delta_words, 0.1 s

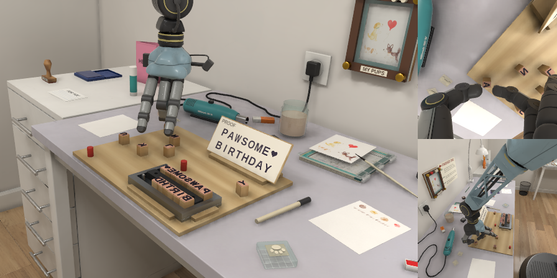R -81 349 982, -1 100 -2, -15 -2 -99, 18, tips 0 -22 158, 30 123 158, 0 20 160, -30 125 157. Base. Camera 399, 2 38 92, 100 -5 0

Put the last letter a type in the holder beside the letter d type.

R down 2t500500500i500503497m500500500r500499501 B500500500
